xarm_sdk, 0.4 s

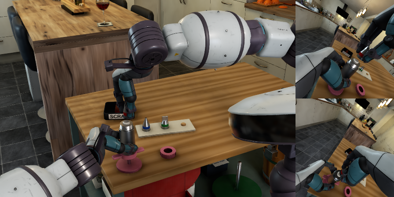R 697 95 195, -1 0 -100, 100 1 -1, 18, tips 21 36 153, 30 76 155, 6 74 154. L 695 107 85, 22 -86 -47, -97 -25 0, 39, tips 21 -26 153, 30 -85 155, 6 -86 154. Camera -120 368 647, 83 -34 -44, -39 -92 -3
right.set_servo_cartesian([697.4, 94.9, 195.1, -179.6, 0.0, 90.3])
right.set_gripper_position(131)
right.move_thumb(20.8, 36.2, 153.2)
right.move_index(29.9, 76.1, 154.9)
right.move_middle(5.7, 73.8, 154.5)
left.set_servo_cartesian([695.5, 107.1, 84.6, 179.6, -62.2, -74.9])
left.set_gripper_position(278)
left.move_thumb(21.4, -25.9, 153.2)
left.move_index(29.6, -84.9, 154.8)
left.move_middle(6.1, -85.5, 154.1)

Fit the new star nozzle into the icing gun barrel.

right.set_servo_cartesian([696.6, 100.5, 185.9, -179.7, 0.0, 90.3])
right.set_gripper_position(27)
right.move_thumb(21.4, 45.9, 150.9)
right.move_index(29.7, 69.6, 152.5)
right.move_middle(6.0, 71.0, 153.4)
left.set_servo_cartesian([695.6, 107.2, 84.5, 179.5, -62.3, -74.8])
left.set_gripper_position(169)
left.move_thumb(24.0, -58.0, 144.2)
left.move_index(29.1, -63.8, 148.7)
left.move_middle(6.5, -74.5, 150.9)
